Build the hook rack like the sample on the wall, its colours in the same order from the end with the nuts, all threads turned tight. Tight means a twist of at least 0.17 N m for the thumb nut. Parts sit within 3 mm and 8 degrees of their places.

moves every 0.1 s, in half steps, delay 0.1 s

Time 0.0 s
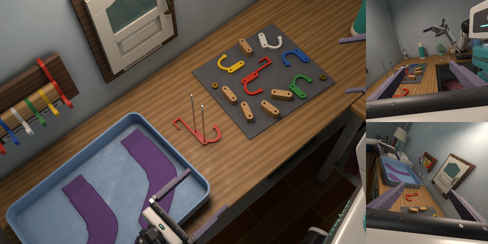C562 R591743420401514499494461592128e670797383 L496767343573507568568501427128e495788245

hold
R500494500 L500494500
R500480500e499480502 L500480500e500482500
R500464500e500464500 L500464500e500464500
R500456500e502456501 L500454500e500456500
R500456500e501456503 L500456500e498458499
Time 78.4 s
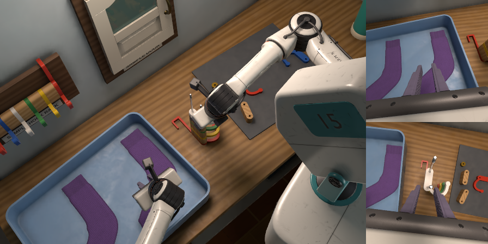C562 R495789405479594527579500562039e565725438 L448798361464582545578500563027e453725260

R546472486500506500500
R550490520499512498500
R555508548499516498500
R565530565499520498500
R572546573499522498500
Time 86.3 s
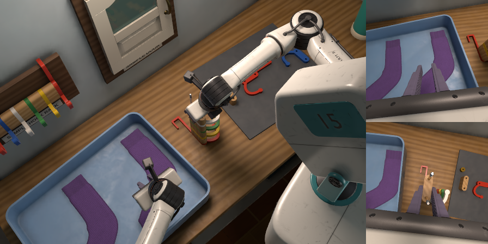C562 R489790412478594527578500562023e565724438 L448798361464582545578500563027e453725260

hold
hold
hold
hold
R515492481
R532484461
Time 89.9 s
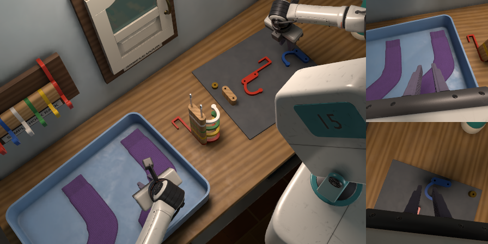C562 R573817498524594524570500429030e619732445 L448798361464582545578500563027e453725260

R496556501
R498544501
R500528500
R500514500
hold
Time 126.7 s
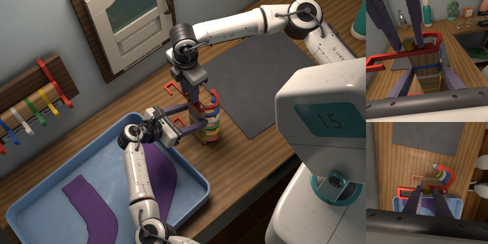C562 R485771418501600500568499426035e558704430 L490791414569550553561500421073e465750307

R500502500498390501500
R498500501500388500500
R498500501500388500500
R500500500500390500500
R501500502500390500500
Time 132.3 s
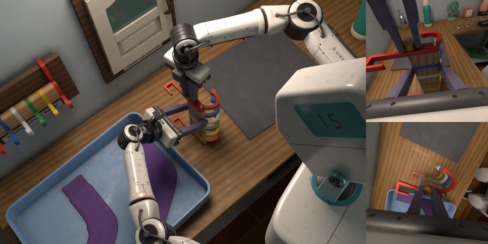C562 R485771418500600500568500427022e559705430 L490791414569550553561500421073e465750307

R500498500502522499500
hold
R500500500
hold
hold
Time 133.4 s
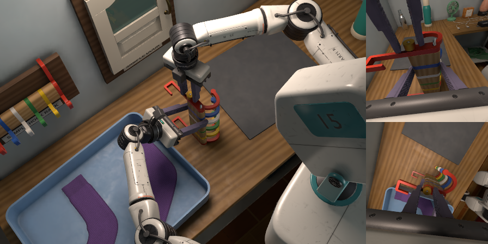C562 R485771418501600500585499448035e559705430 L490791414569550553561500421073e465750307

R498500501500390500500
R498500501498390501500
R500502500498390501500
R501500502500390500500
R500500500500388500500
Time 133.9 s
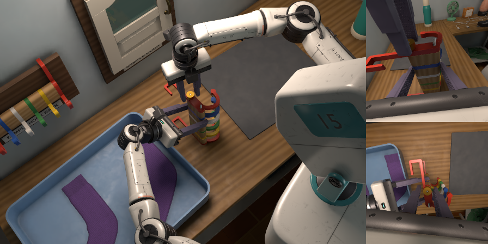C562 R485771418500600500582500558035e558709431 L490791414569550553561500421073e465750307

R499500498500388500500
R500500500500390500500e500502500
R500500503499390498500
R498500501499390498500
R500500500498390501500
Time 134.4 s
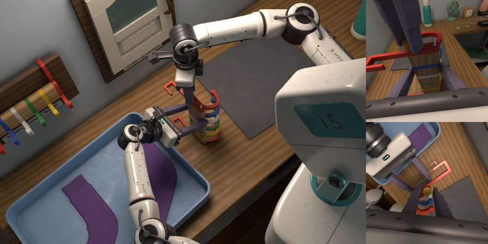C562 R485771418501600500500500600035e558710431 L490791414569550553561500421073e465750307

R500502500498390501500
R500502500500390500500
R500500500500388500500
R500500500499388498500
R500500500499390498500
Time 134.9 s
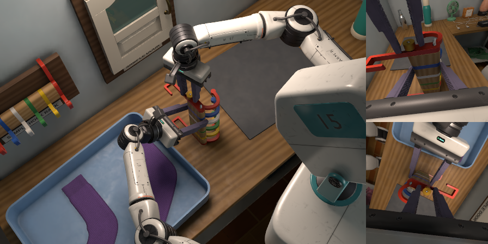C562 R485771418500600500413500549035e558713432 L490791414569550553561500421073e465750307

R500500500500390500500e497500500
R500500500498390501500
R498500501498390501500
R498502501500390500500
R500500500500390500500
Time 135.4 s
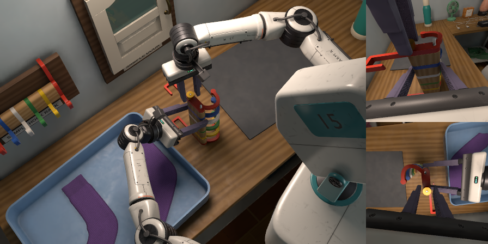C562 R485771418500600500414500448035e558714432 L490791414569550553561500421073e465750307

R500500500499396498465
R500500500500436500500
R500502500500478500500
hold
hold
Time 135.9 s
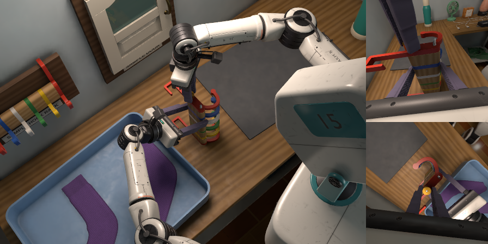C562 R485771418500600500469500405022e557715432 L490791414569550553561500421073e465750307

hold
R500500500502508499500
R500500500502548499500
R500500500502590499500
R500500500502606499500e504490499
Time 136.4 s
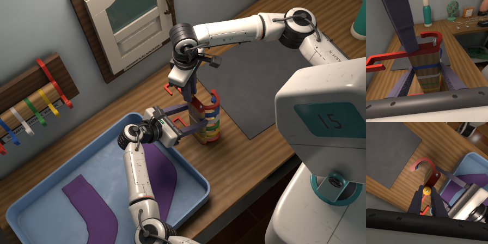C562 R485771418500600500446500416022e557715432 L490791414569550553561500421073e465750307

R500500500502610499500
R500500500502610499500
R500500500502610499500
R500502500500612500500
R500502500500612500500
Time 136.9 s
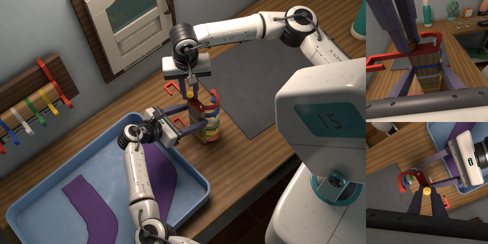C562 R485771418500600500400500505022e558713432 L490791414569550553561500421073e465750307

R500500500502610499500
R500500500502610499500
R500500500500610500500e502488499
R498500501500610500500
R498500501500612500500
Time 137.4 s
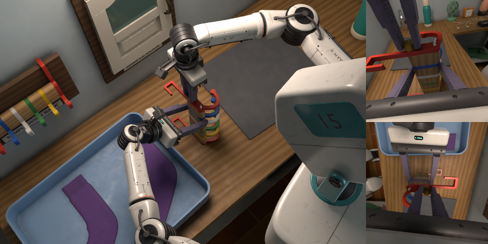C562 R485771418500600500455500589022e558712432 L490791414569550553561500421073e465750307

R498500501502612499500
R498500501502610499500
R498500501500610500500
R498500501500612500500
R498500501502612499500
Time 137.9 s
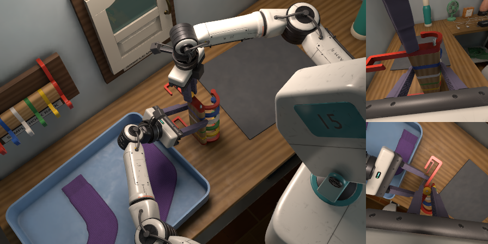C562 R485771418500600500556500583022e558710432 L490791414569550553561500421073e465750307

R498500501502610499500e498484494
R498500501502610499500
R498500501502610499500
R498500501502610499500
R500500503502612499500
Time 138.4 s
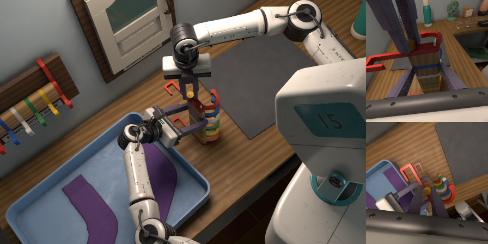C562 R485771418500600499598500482022e559707431 L490791414569550553561500421073e465750307

R500500503502612499500
R498500501502610499500
R498500501502602499513
R500500500502564499500
R500500500500522497500
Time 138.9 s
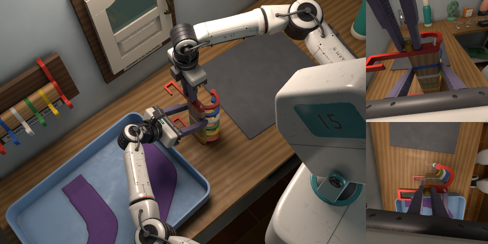C562 R485771418500600500549500413022e559705430 L490791414569550553561500421073e465750307

R500502500499504498500
R500502500500500500500
hold
hold
R500500500500452500500
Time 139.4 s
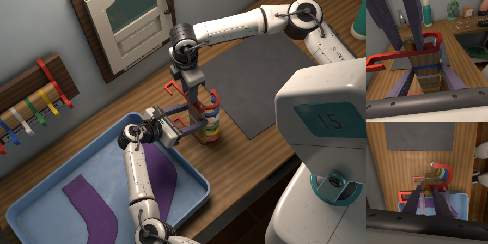C562 R485771418500600500544500410035e559705430 L490791414569550553561500421073e465750307

R500500500500406500500
R500502500500390500500
R500500500500390500500
R501500502499390498500e497504500
R500500503499390498500
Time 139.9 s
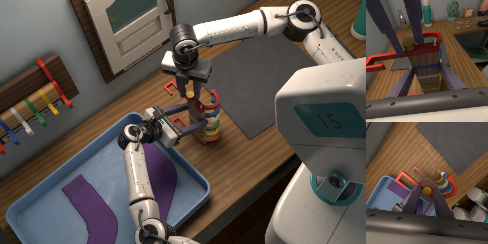C562 R485771418501600500597500477035e558707431 L490791414569550553561500421073e465750307

R498500501498390501500
R499502498498388501500
R500500500500388500500
R500500500500390500500
R500500500498390501500
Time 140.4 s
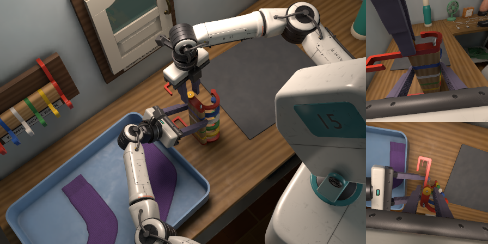C562 R485771418501600500567499574035e558709431 L490791414569550553561500421073e465750307

R500502500498390501500
R500500500500390500500
R500500500500390500500
R500500500499390498500
R500502503500390500500e500498500
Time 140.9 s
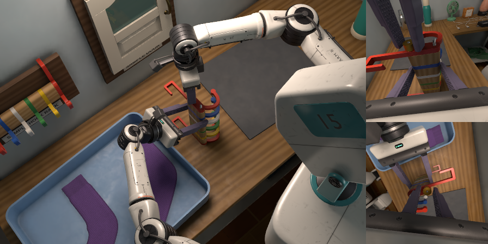C562 R485771418500600500469500595035e558712432 L490791414569550553561500421073e465750307

R498500501498388501500
R500498500500388500500
R500500500500390500500
R499502498499390498500
R500502500499390498500
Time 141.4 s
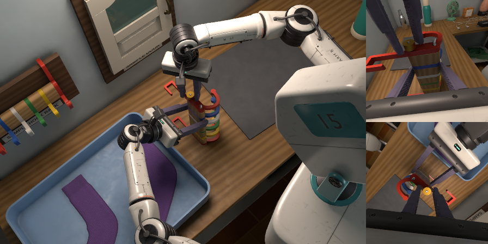C562 R485771418500600500402500520035e558713432 L490791414569550553561500421073e465750307

R500502500500390500500
R498500501498390501500
R500500500500388500500
R500500500500388500500
R500500500499398498465
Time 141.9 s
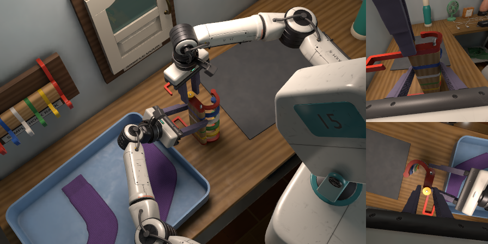C562 R485771418500600500435500424035e558715432 L490791414569550553561500421073e465750307

R500500503499438498500
R500500500500478500500
R500500500
hold
hold
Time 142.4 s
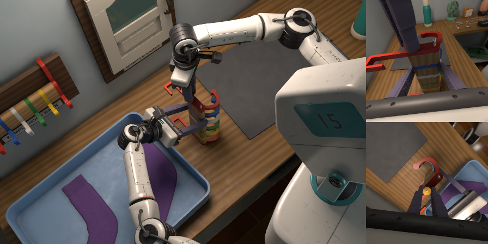C562 R485771418501600500469500405022e557715432 L490791414569550553561500421073e465750307

R500500500500508500500
R500500500500548500500
R500500500502588499500
R500500500502606499500e504488499
R500500500502610499500
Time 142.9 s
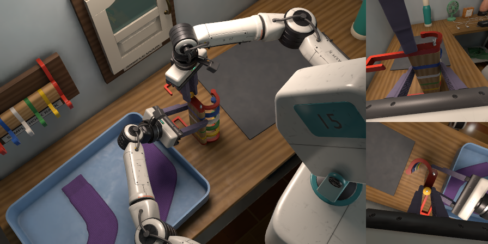C562 R485771418501600500430500428022e557715432 L490791414569550553561500421073e465750307

R500500500502612499500
R500500500502610499500
R500500500502610499500
R500500500502610499500
R500500500500610500500
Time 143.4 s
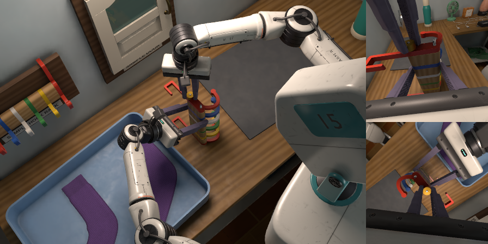C562 R485771418500600500403500526022e558713432 L490791414569550553561500421073e465750307

R500500500500612500500
R500500500500612500500
R498500501502610499500
R498500501502610499500e499488496
R498500501502610499500
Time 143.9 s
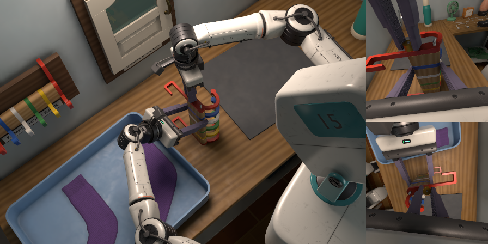C562 R485771418501600500475500597022e558712432 L490791414569550553561500421073e465750307

R498500501503612500500
R498500501503612500500
R498500501502610499500
R498500501502610499500
R498500501503610500500
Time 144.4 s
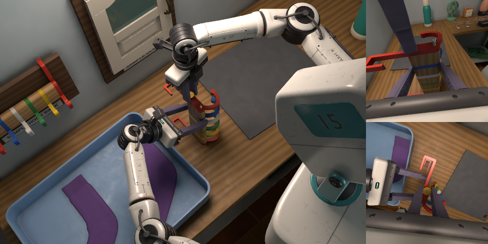C562 R485771418501600499572500569022e558710431 L490791414569550553561500421073e465750307

R498500501503610500500
R498500501502612499500e502484496
R498500501502612499500
R498500501502610499500
R500500503502610499500
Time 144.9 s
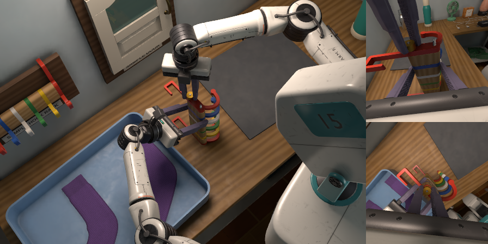C562 R485771418500600500596500471022e559707431 L490791414569550553561500421073e465750307

R500500500502610499500
R500500500502602499512
R500500500500564500500
R500500500500522500500
hold
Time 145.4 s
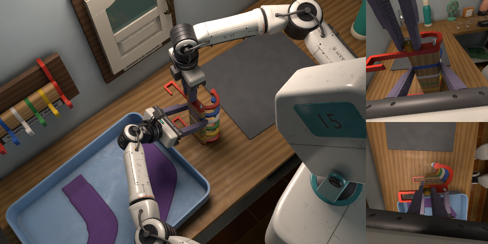C562 R485771418500600500545500411023e559705430 L490791414569550553561500421073e465750307

hold
hold
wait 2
R500502500500458500500
R500502500500414500500
R498500501500398500500
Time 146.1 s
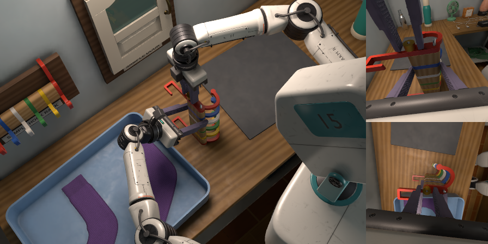C562 R485771418500600500564500423034e559705430 L490791414569550553561500421073e465750307

R498498501500398500500
R500500500500398500500
R500502500500396500500
R500502500499396498500
R498500501499398498500e502500499
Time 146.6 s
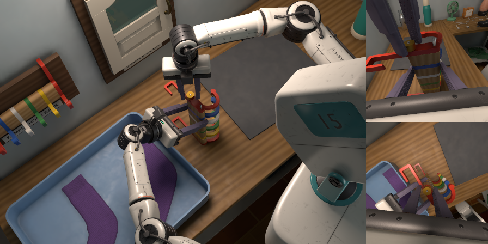C562 R485771418501600500599499511034e558708431 L490791414569550553561500421073e465750307

R500500503498398501500
R500500500498398501500
R500500500500398500500
R500500500500398500500
R500500500500398500500
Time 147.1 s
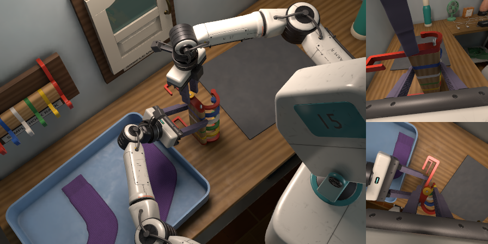C562 R485771418501600500547500588034e558710431 L490791414569550553561500421073e465750307

R500500500498396501500
R500500500497396500500
R500502500499398498500
R498500501500398500500
R498500501500398500500
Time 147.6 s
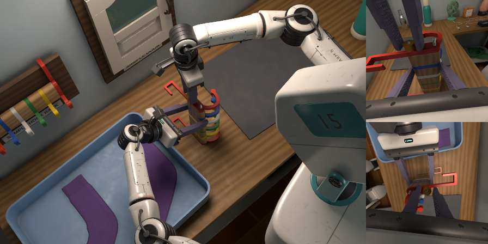C562 R485771418501600500452501588034e558712432 L490791414569550553561500421073e465750307

R500500500500398500500
R500500500498398501500
R500502500498398501500
R500502500500396500500
R500500500500396500500
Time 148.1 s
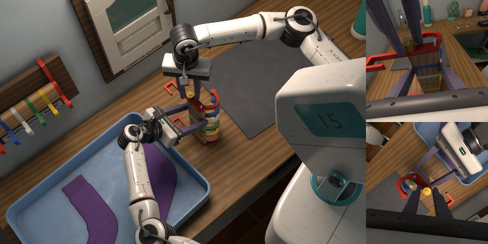C562 R485771418500600500400500509034e558714432 L490791414569550553561500421073e465750307

R500500500499404498466e502496499
R500500500500442500500
R498500501500480500500
R498500501
R500500500
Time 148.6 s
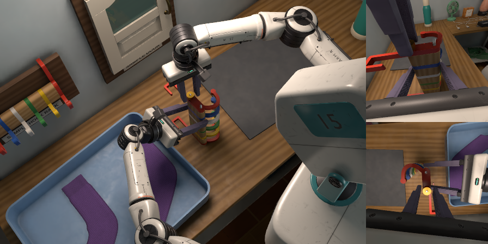C562 R485771418500600500411500455028e558714432 L490791414569550553561500421073e465750307

hold
R500500500500508500500
R500500500500546500500
R500500500502588499500
R500500500502606499500
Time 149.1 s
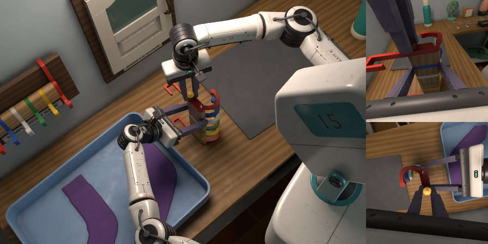C562 R485771418500600500403500478022e558714432 L490791414569550553561500421073e465750307

R500500500502608499500
R500500500502610499500
R500500500502610499500
R500500500500608500500
R500500500500608500500
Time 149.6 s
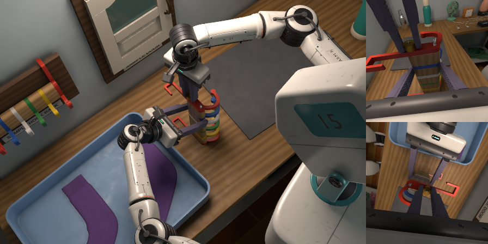C562 R485771418501600500439501579022e558713432 L490791414569550553561500421073e465750307

R498500501502610499500
R497500500502610499500
R497500500503610500500e500488497
R498500501503608500500
R498500501503608500500
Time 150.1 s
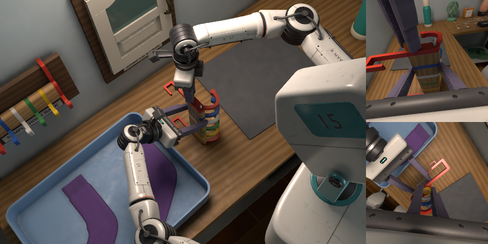C562 R485771418501600500528500596022e558711432 L490791414569549553561499421073e465750307

R498500501502610499500
R498500501502610499500
R498500501503610500500
R498500501503610500500e502484496
R498500501502610499500
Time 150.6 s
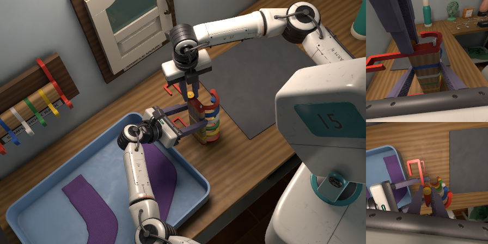C562 R485771418500600500597500525022e558709431 L490791414569549553561499421073e465750307

R498500501502610499500
R498500501502610499500
R498500501502612499500
R498500501502604499500
R500500500500564500500
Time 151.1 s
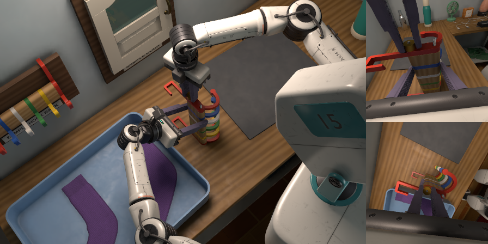C562 R485771418501600500571499429022e558706430 L490791414569549553561499421073e465750307

R500500500500524500500
hold
hold
R500500500500502500514
hold
hold
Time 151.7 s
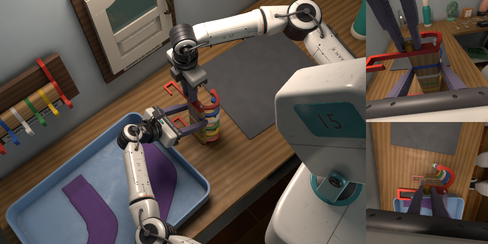C562 R485771418501600500557499418022e558705430 L490791414569549553561499421073e465750307

hold
R501496502
R503476503500498500500
R510458505500494500506
R529466512500484500500
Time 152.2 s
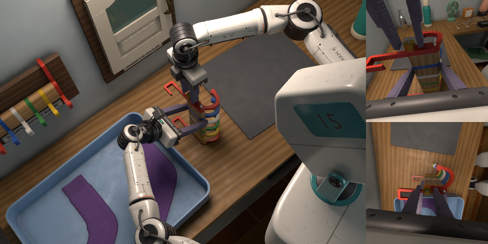C562 R485768419501600500557500418042e559703430 L490791414569549553561499421073e465750307

R551484525500472500500
R575506538500460500500
R596524546500450500500
R607534550500446500500e606520545
R609538548499446498500e611524536
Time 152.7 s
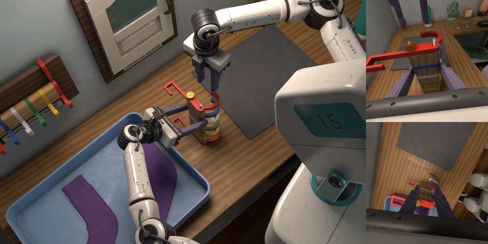C562 R505768428500600500582500443042e582706441 L490791414569550553561499421073e465750307

R610544547499448498500e612534527
R610548547500450497500e611536517
R609550546502450499500
R608552544500450500500
R608554544499452498500
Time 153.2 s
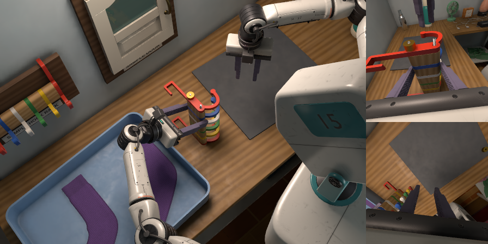C562 R532779439500600501599501484042e607714445 L490791414569550553561499421073e465750307

R608554544500454497500
R606554543500454497500
R606554543500452500500
R608554544500452500500
R608552544500452500500
